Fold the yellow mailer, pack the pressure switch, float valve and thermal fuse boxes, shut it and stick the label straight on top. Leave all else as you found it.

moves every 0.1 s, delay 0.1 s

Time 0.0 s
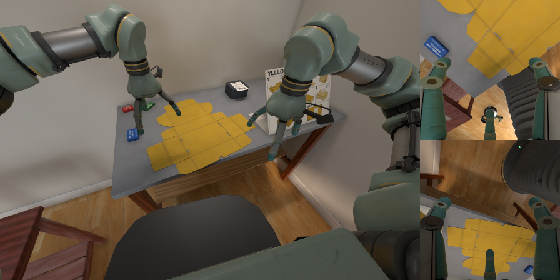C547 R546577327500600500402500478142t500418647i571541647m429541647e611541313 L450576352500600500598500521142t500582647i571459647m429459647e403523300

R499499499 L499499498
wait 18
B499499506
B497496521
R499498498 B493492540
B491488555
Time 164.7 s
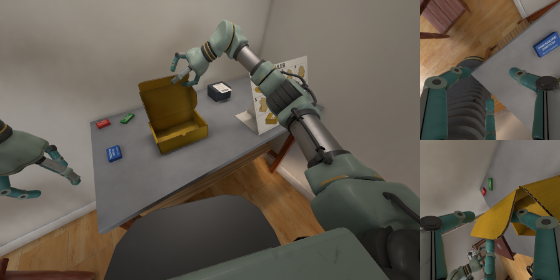C547 R468559393419559508540564435059t500463639i532519639m468519639e557552338 L399584296500600500462500592077t500547646i540477646m459477647e357528239

R535473496
R534475496
R524481497
hold
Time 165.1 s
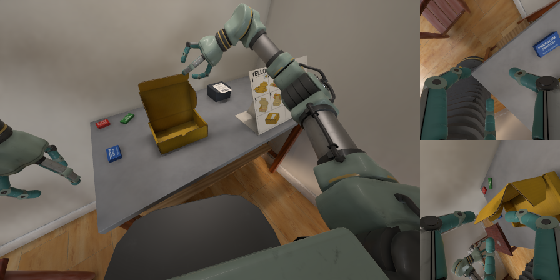C547 R478551392419558508540565435059t500463639i532519639m468519639e563548337 L399584296500600500462500592077t500547646i540477646m459477647e357529239

hold
hold
hold
hold
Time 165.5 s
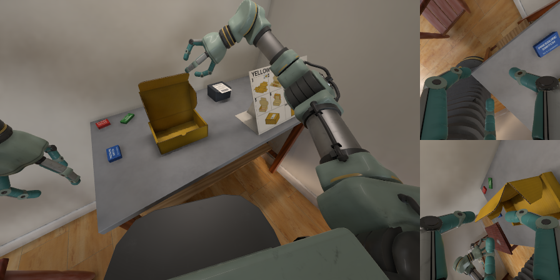C547 R480550392419559508541564435059t500463639i532519639m468519639e565547337 L399584296500600500462500592077t500547646i540477646m459477647e357529239

Lt500505502i505497501m496497501
Lt500516503i515492502m486492502
Lt500527502i525486502m476486501
Lt500526499i525485499m474485498
Lt500520498i518489498
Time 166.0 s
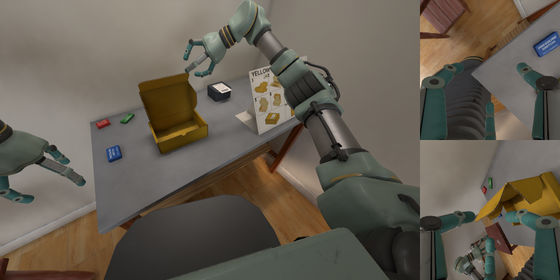C547 R480550392419559508541564435059t500463639i532519639m468519639e565547337 L399584296500600500462500592127t500571649i562464649m438464649e357529239

Lt500511498m491495498
hold
hold
R511504487497504494500 L498506519500498500500t500494500i496502500m504502500
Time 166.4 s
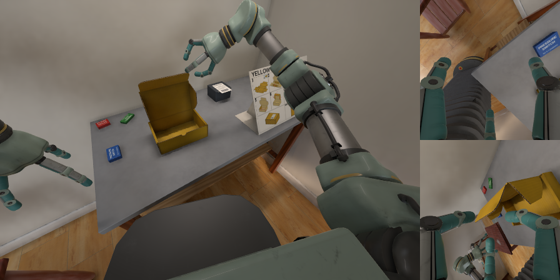C547 R480550392419559508541564435059t500463639i532519639m468519639e565547337 L399584296500600500462500592142t500582647i571459647m429459647e357529239

R520509476494509489500 L495514540500496500500t500487500i490506500m510506500
R529513467492512485500 L493521557500495500500m510506500
R530515466492513485500 L493522561500495500500t500491499i492505499m509505499
R530515466492513484500e525496493 L492521561501494501500t500494499i492505499m509505499
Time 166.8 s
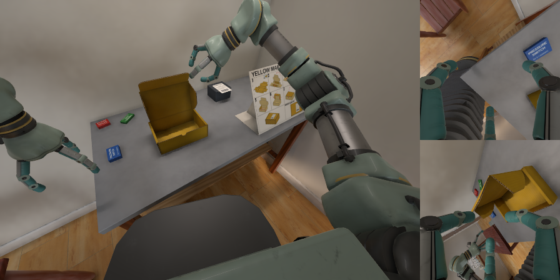C547 R488554383430570512541553426059t500463639i533519639m468519639e575546334 L397590312500600499457501590123t500569647i561465647m440465647e360529252

R529514465492513484500e523494492 L492521560501494501500t500495500i491506500m510506500
R528514465492513484500 L492521560501494501500t500495500i490506500m511506500
R528514465492513484500 L492522560501495500500t500494500i490506500m511506500
R528514465491513484500 L492521561501495500500t500493500i490506500m505503500
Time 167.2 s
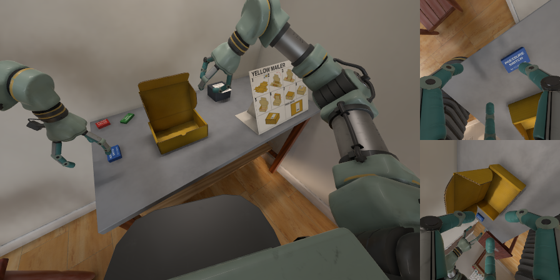C547 R498560371446583515536538415059t500463639i533519639m468519639e583543331 L394597333500600499451501587101t500562647i550472647m452472646e367531269

R528514466491513484500 L492520557501495500500t500492500i496502500m505503500
R528515466491513484500 L495513540t500492500i496502500
R528515466492512484500 L498506519t500491500
R528515465492513484500 L499500504502499501500t500496500i489506499m510506499
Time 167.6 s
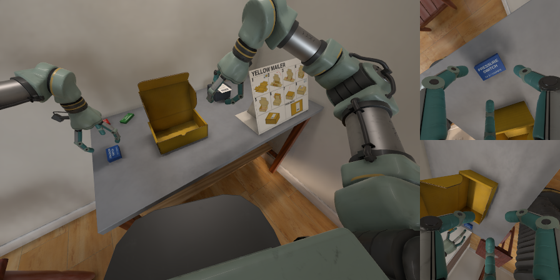C547 R507565361463592513528525407059t500463639i533519639m468519639e587540329 L392603348501600499447501585088t500554647i544474647m456475646e374535280

R528513465492513484500 Lt500501500i499501500m501501500
R527514466491513484500 Lt500495500i495503500m505503500
R527515467491513484500 Lt500498500i504498501m496498501
R527516467491513484500 Li503498500
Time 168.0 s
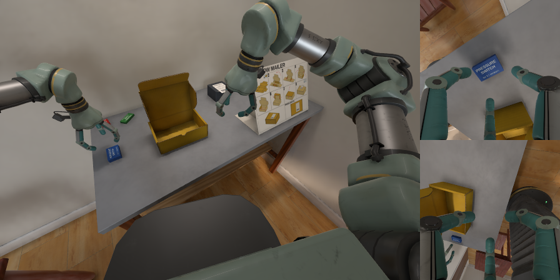C547 R517571350483598508517511402059t500463639i533519639m468519639e590536327 L392603349500600500447500585078t500550647i539477647m461477646e375535281

R526514468492512484500
R519509477494508489500
L501498498
hold
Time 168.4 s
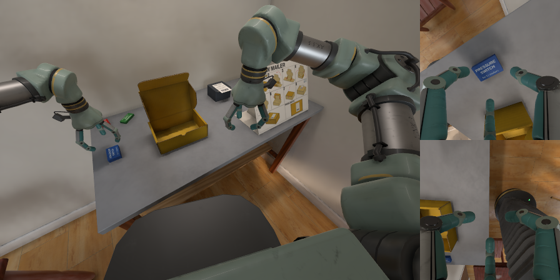C547 R525576340499600501505501400059t500463639i533519639m468519639e592534325 L392603349500600500447500585082t500549647i543475647m458476647e375535281

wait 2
R500499499
hold
R499500499
hold
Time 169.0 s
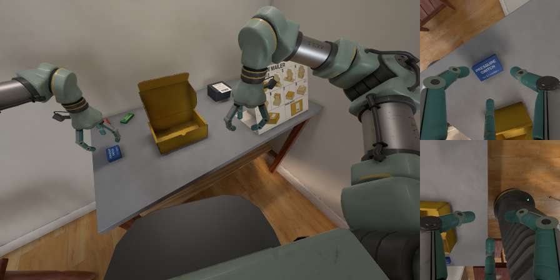C547 R525576339500600500504500400059t500463639i533519639m468519639e592534325 L392603349500600500447500585082t500549647i543475647m458476647e375535280

hold
hold
hold
L500517500t500499500i499501500m501500500
L499535500
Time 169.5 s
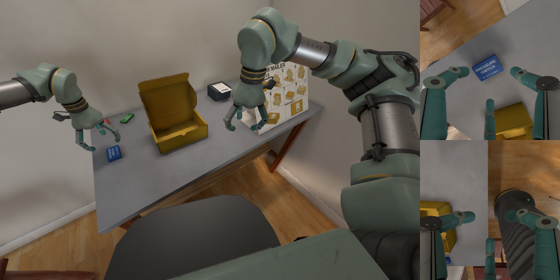C547 R525576340500600500504500400059t500463639i533519639m468519639e592534326 L392603349500600500447500585082t500549647i543475647m458476647e375535280

L499544500
L499537500
L500527500
L500522499
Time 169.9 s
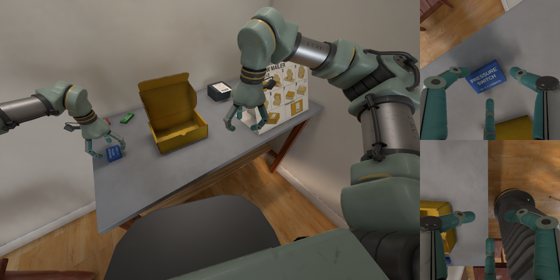C547 R525576340500600500504500400059t500463639i533519639m468519639e592534325 L392617349500600500447500585081t500548647i542476647m458476647e375542282

R501498498 L501513499
L501506499
L501500499
Lt500496500i496502500m503502500
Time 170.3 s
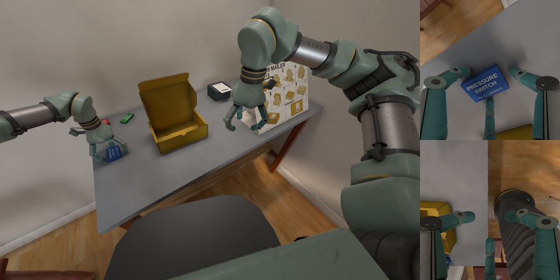C547 R525576339500600500505500400059t500463639i533519639m468519639e592534326 L392622350500600500447500585081t500548647i542476647m458476647e375546283

Lt500488500i489506500m510506500
Lt500488500m510506500
Lt500488500i489506500m511506500
Lt500498499i498501499m502501499
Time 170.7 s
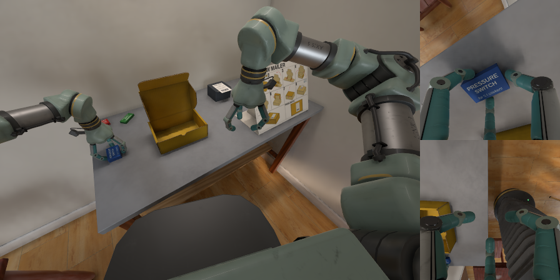C547 R525576339500600500504500400059t500463639i533519639m468519639e592534326 L392622350500600500447500585058t500536647i532482647m468481647e375546282

Lt500495499i493504498m507504498
Lt500490497i487507496m513508495
Lt500486496i483510494m518510494
L500496499i483509494
L500486499t500492497i483507494
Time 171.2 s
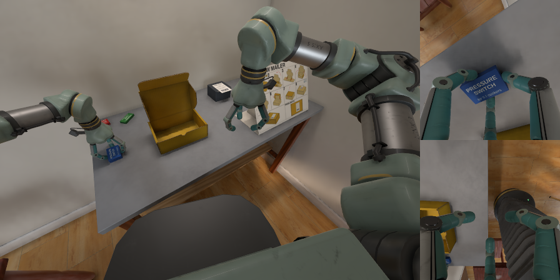C547 R525576339500600500504500400059t500463639i533519639m468519639e592534326 L392622350500600500447500585050t500531645i531484646m470485646e375546282

L500475499t500494498i482505495m518506495e503485502
L501466499m518504494
L501464499500501500500i481503494m519503494
L501474498t500497499m519502494
